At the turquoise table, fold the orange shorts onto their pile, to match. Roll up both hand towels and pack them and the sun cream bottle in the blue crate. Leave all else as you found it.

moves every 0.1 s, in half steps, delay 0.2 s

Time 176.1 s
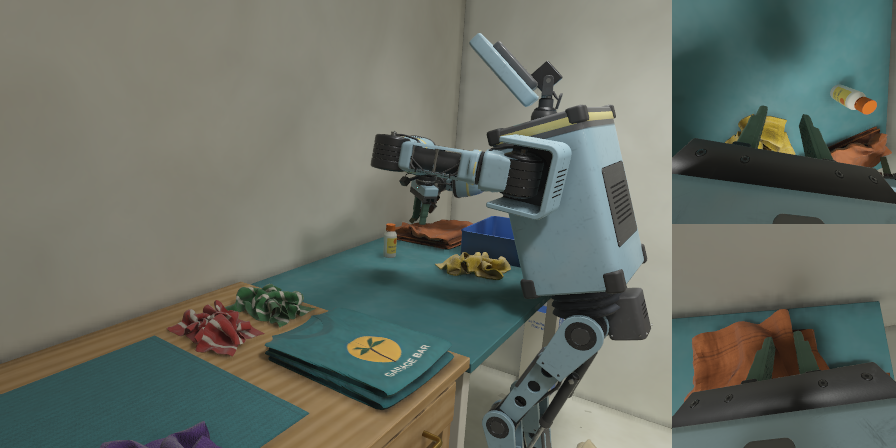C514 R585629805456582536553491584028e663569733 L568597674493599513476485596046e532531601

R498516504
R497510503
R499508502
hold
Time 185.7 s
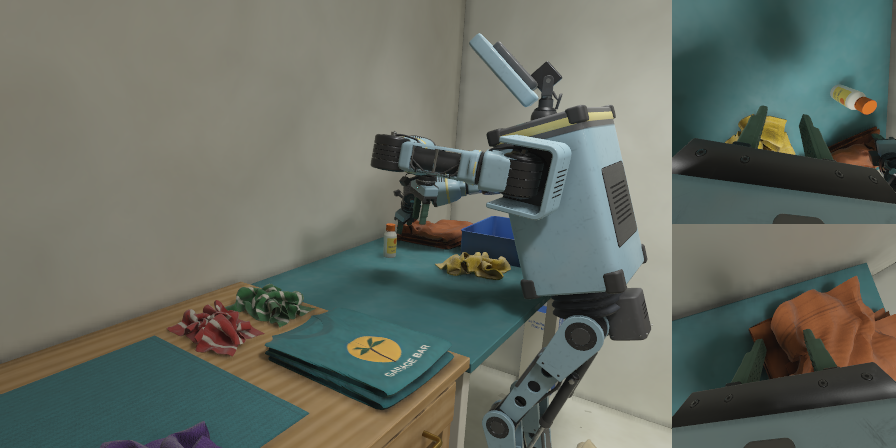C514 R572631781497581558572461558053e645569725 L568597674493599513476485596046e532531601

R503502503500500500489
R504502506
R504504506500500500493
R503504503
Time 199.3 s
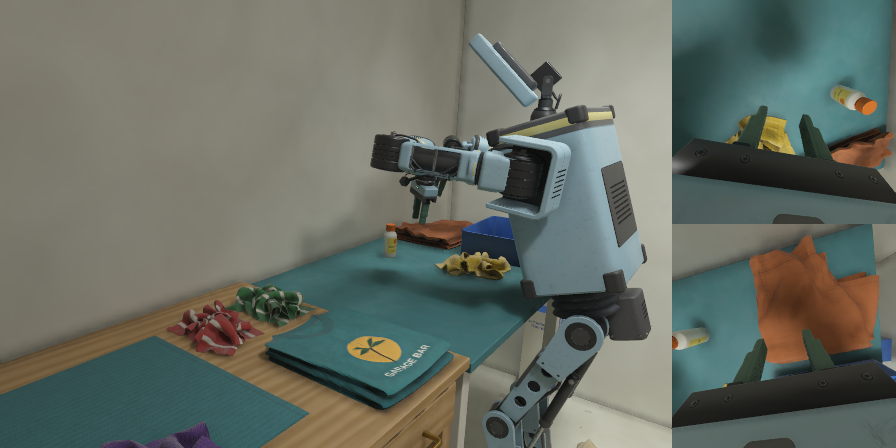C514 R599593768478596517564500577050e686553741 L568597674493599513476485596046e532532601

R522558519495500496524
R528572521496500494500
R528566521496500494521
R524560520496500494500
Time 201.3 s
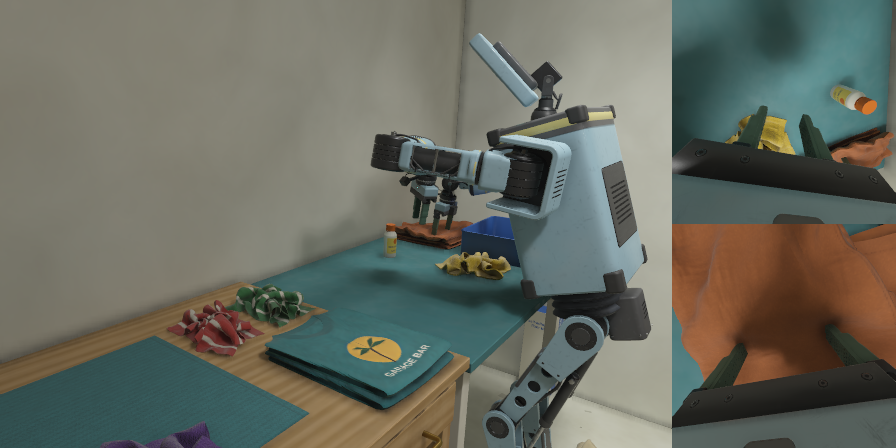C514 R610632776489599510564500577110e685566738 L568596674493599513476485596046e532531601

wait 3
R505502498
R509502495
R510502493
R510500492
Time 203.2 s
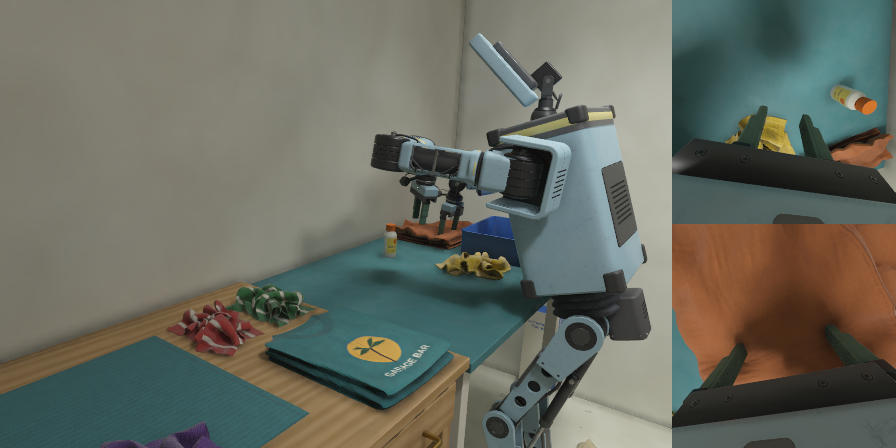C514 R615631771489599510564500577110e693564738 L568597674493599513476485596046e532532601

R479430503504500506500
R462422507508500510474
R453418507510500511500
R451420506510500511481
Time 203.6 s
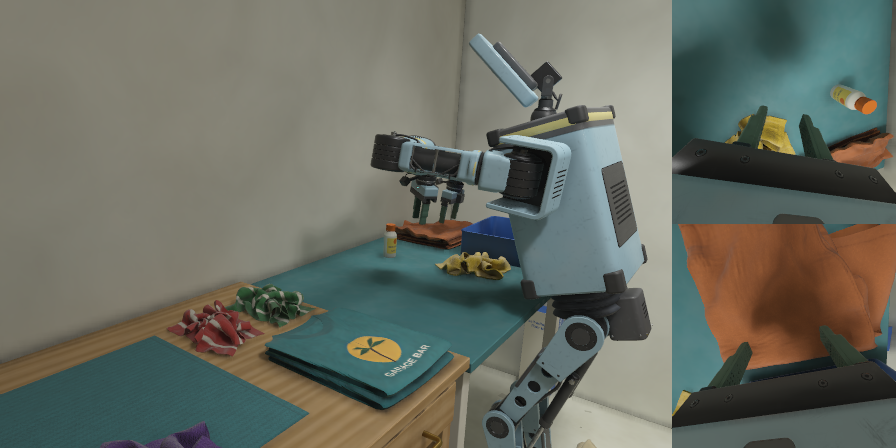C514 R613614772486598512564500577087e693558740 L568596674493599513476485596046e532532601

R451420506509500513500
R455426508510500511500
R472452505506500507500
hold
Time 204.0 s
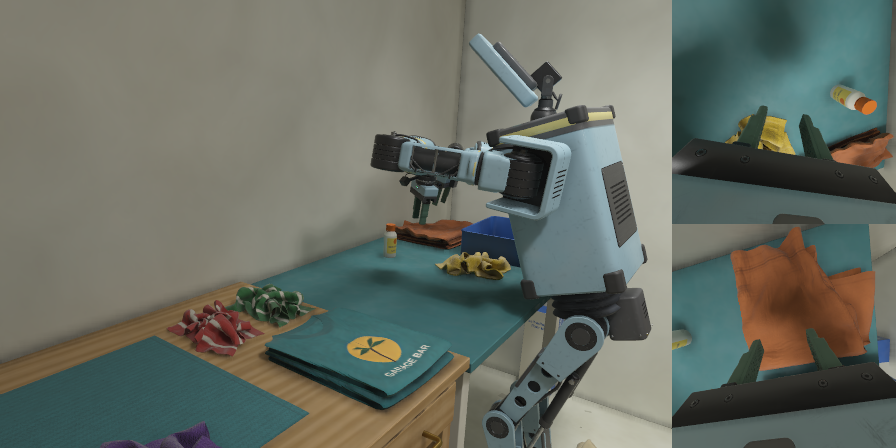C514 R603599773478596518564500577061e689554741 L568597674493599513476485596046e532532601

hold
hold
hold
R507500490501486498500 L506506505499494497500
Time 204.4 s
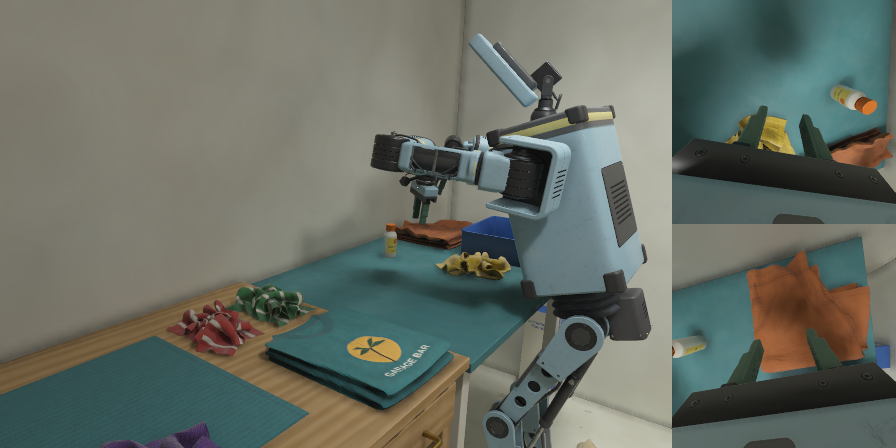C514 R600593774475595520564500577061e687553741 L568597674493599513476485596046e532532601

R514498480502474496497 L515510511500488496500
R516496474501468494500 L518512513500488496500
R516496474501468494500 L518512513500488496500
R515498476500468496500 L517514512501488494500
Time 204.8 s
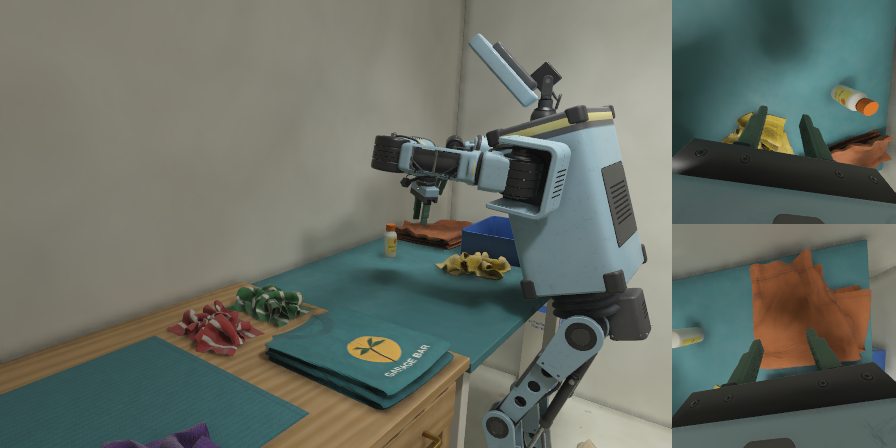C514 R601592772475595519556499583060e689553741 L569598675494599513472486595046e533533602

R515498476500468496500 L517514512501486494500
R516498474500468496500 L517512512500486496500
R516498474499468493500 L518512513498488495500
R516498474499468493500 L518512513498488495500e512504517
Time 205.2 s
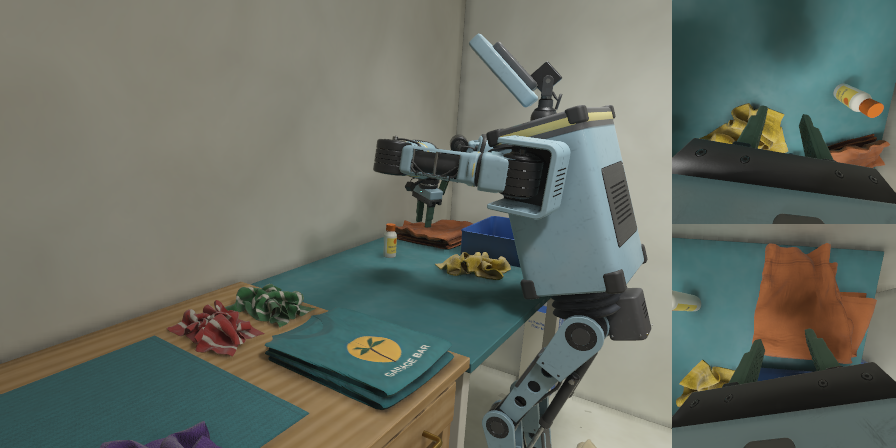C514 R605592766475596513532496595058e694552741 L574601678497599512461488591046e535536606

R516496474500468496497 L518514513500488496500
R517496477500468496500 L518512515500488496500
R518498475501468494500 L518514513500488496500
R515496476501468494500 L516512514500486496500
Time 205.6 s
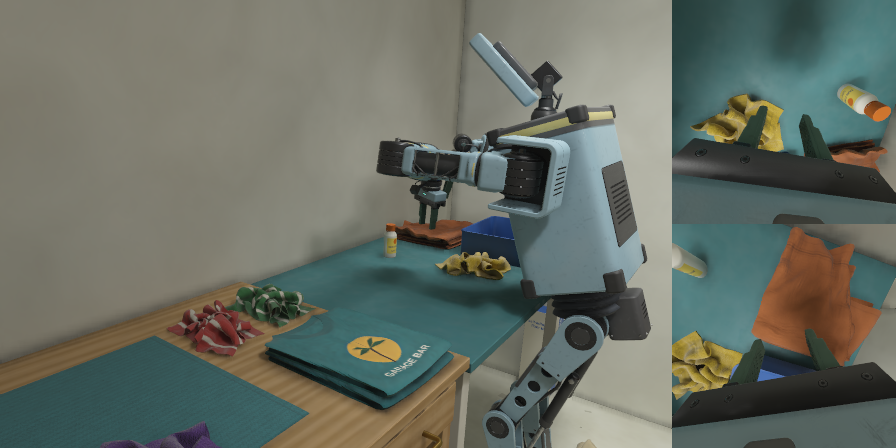C514 R609591760476597507509495600054e697551740 L578603681499599511453490587046e538537610

R516496474500468496500 L517512512500486496503
R518498475500468496500 L517512512501488494500
R518498475501468494500 L518512513501488494500
R515496476499468493500 L518512515500488496500
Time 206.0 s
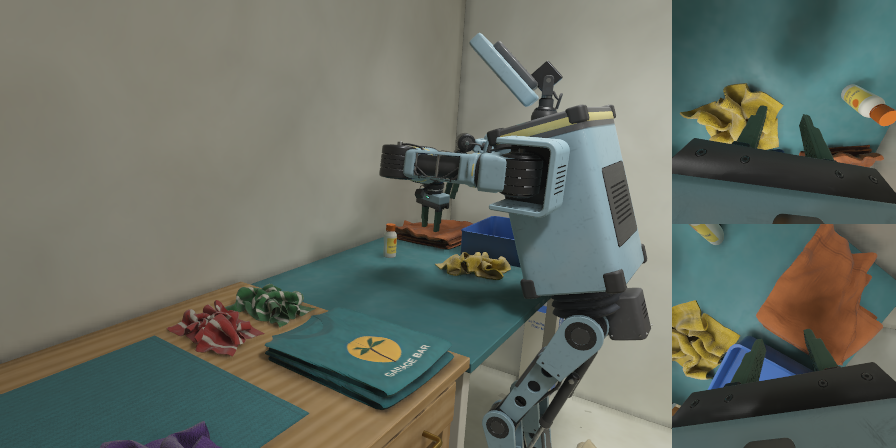C514 R612590755479598502484494599055e699550740 L581606684502599511444492582049e540540613

R515496476498468495497 L518512515500488496500
R517498477500468496500 L517512512500488496500
R518498475501468494500 L517512512500488496500
R518496475501468494500 L518512513500486496500
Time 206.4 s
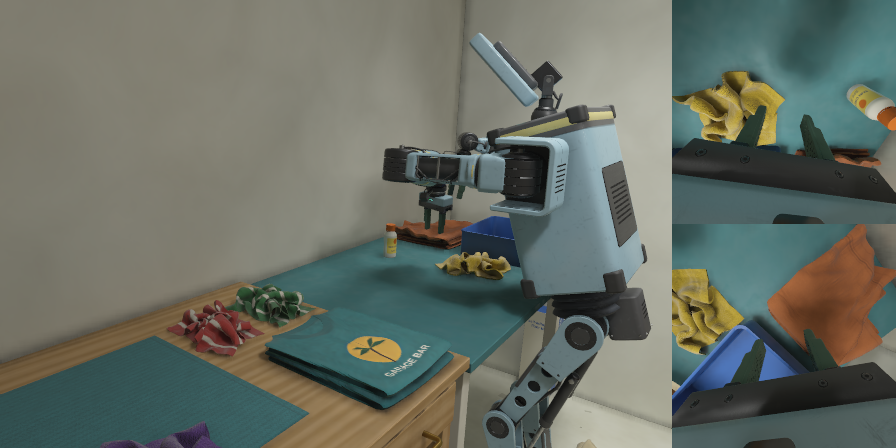C514 R615589750483598498464496593052e700550740 L584608687504599511437494578049e542542615

R517496477500468496500 L518514513498486495500
R517496477500468496500e509492500 L518514513498488495500
R518498475501468494500e506490501 L516512514500488496500
R517496477501468494500 L518512515500488496500e510504511
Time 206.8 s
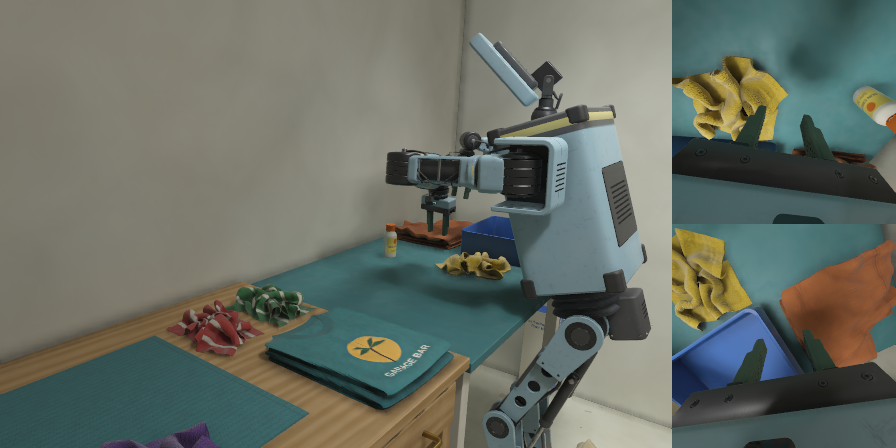C514 R619589745487599495442497582052e702549740 L588611689507599511430497571049e544545618

R516496479500470496500 L517512512500488496500
R510498487499482497500 L510506507
L504502502501498498500
hold
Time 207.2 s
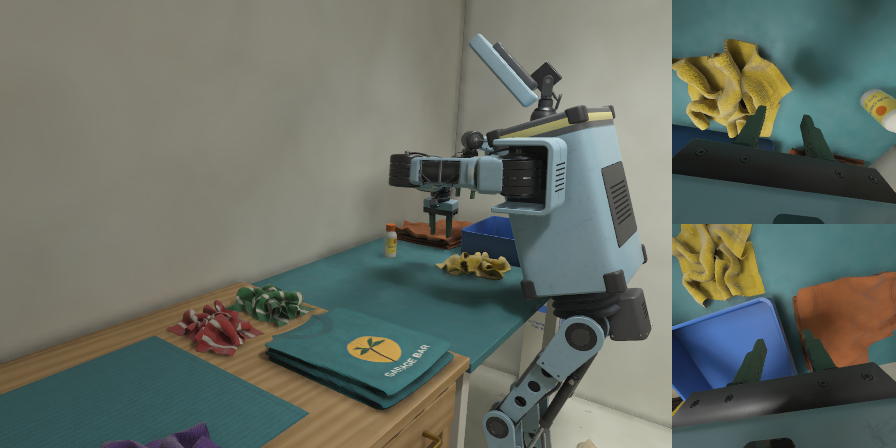C514 R623588740493600493425499566052e703548740 L592614692509599511424500564049e547546621

hold
L502514501497514501500
L506528501494526504500
L508534502493532506500
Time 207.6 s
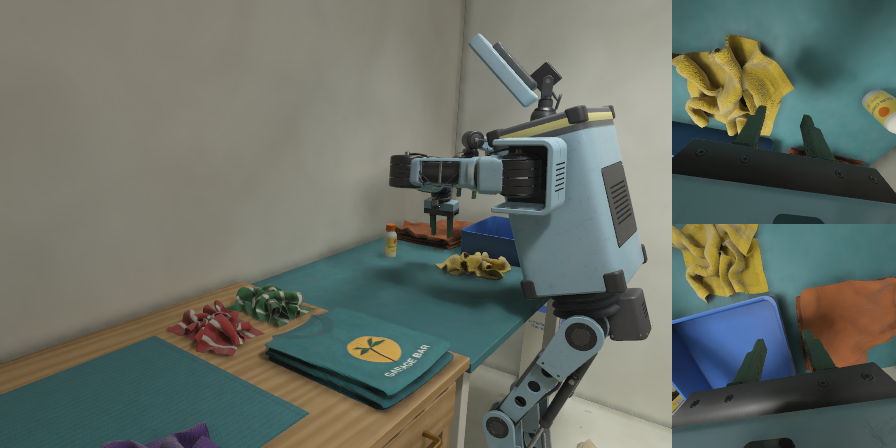C514 R623588740493600493423499564052e703548740 L592614692510599511423500564049e547547621

R500500500 L505530502494534504500
L504530500494534504500
L504530500494532504500
L504530500493532506500
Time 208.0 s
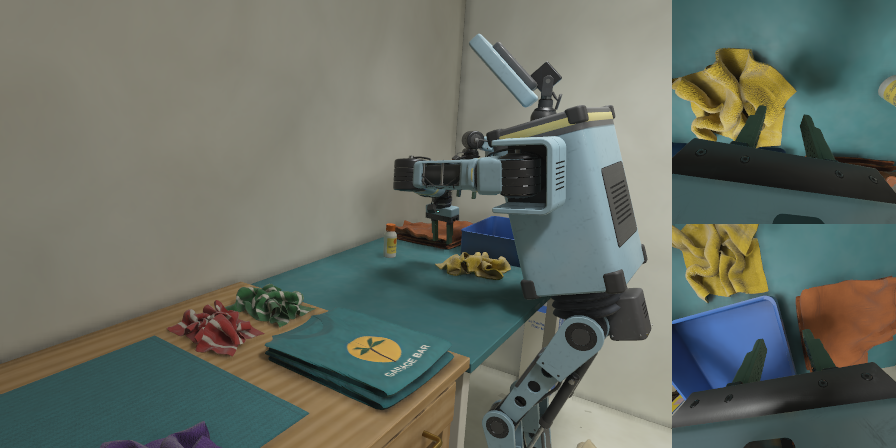C514 R623588740493600493423499564052e703548740 L594620693509599505439502579049e550550624

L504530500493532506497
L503528499494532504500e522506514
L502526501494532504500
L500526500494532504500
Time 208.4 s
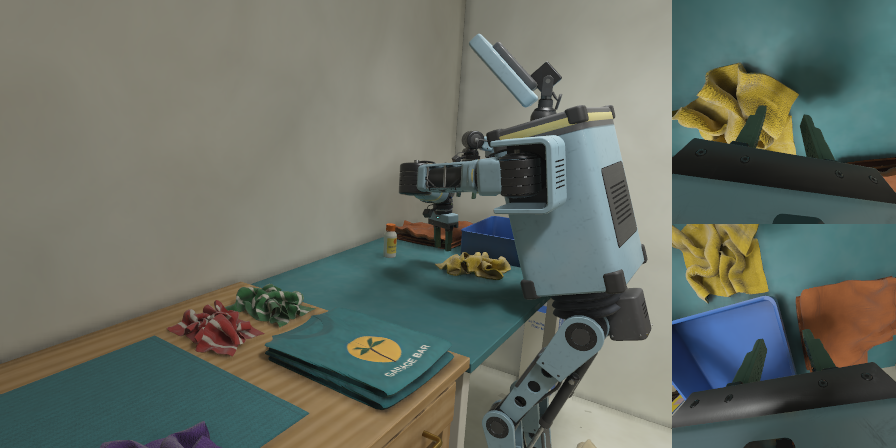C514 R623588740493600493423499564052e703548740 L595627692506600498460504591046e555553627

L501526498494530504500
L498524499497520503500
L500524500
L500524500
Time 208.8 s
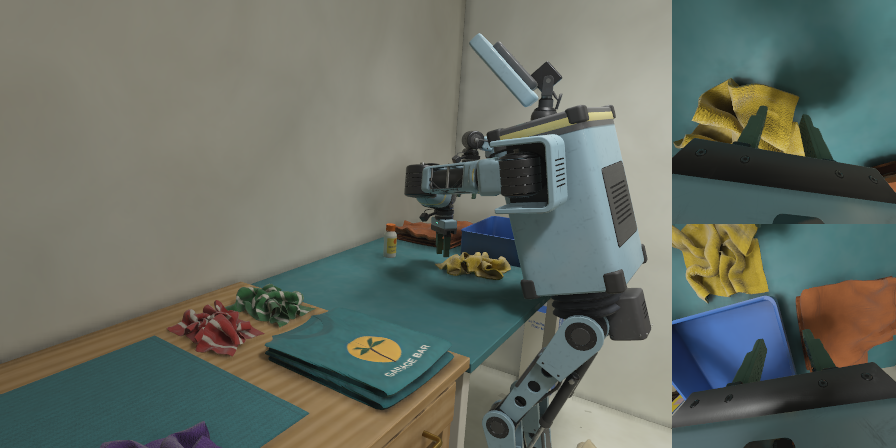C514 R623588740493600493423499564052e703548740 L595632692502600492482508598046e560555630

L500524500
L500522500
L500520500
L500520500
